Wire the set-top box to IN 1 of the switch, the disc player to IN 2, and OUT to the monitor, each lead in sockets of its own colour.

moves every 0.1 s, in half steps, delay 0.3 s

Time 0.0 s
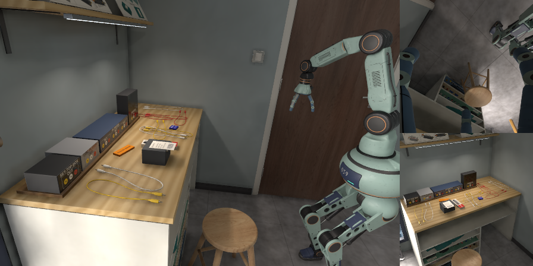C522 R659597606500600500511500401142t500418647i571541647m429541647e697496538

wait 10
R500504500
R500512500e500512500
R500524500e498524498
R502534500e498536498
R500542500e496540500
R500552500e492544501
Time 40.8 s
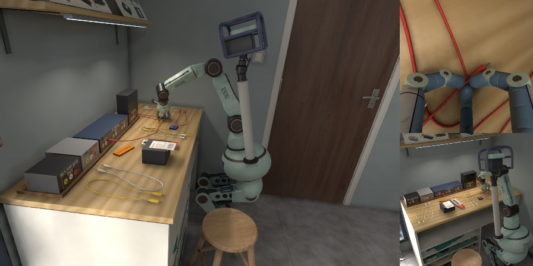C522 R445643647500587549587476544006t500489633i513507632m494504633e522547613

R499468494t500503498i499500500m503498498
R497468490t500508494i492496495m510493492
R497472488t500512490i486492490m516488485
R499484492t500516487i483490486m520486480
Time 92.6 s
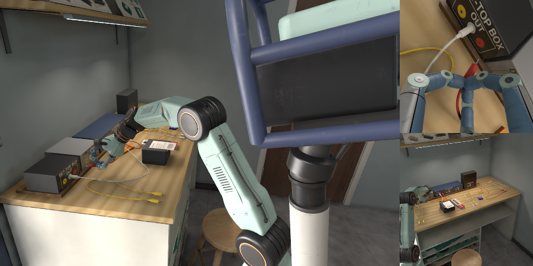C522 R402629451436577495472484595001t500490633i505502630m493506634e501553397

R492516499498510502500
R498506502
hold
hold
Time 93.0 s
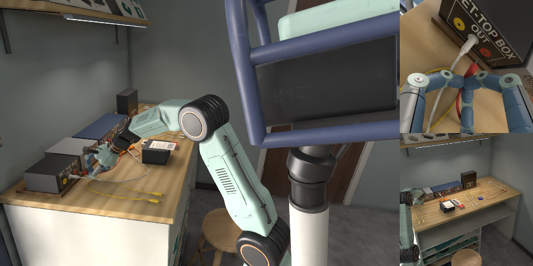C522 R399633447434575502487486598001t500489633i505502631m493506634e501552394

hold
hold
hold
hold
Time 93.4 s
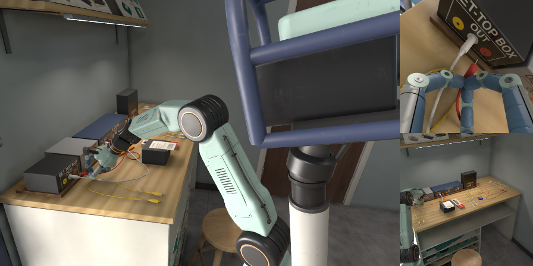C522 R399633447434575502487487598001t500489633i505502631m493506634e501552394

hold
hold
hold
R494500499502502500500
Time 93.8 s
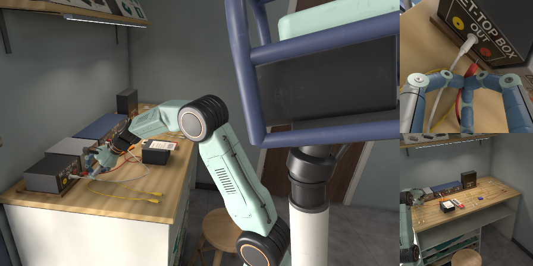C522 R399633447434575502487487598001t500489633i505502631m493506634e501552394

R486500501502504502500
R484498503
R486498503500504502500
R488500501
R488500501
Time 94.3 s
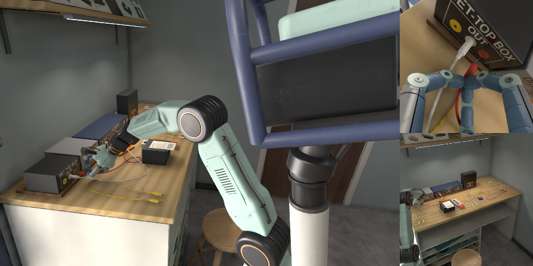C522 R397633448434575504489486598001t500489633i505502631m493506634e500552394

R486500501
R488500501
hold
R496500500t500512492i488494491m516489486
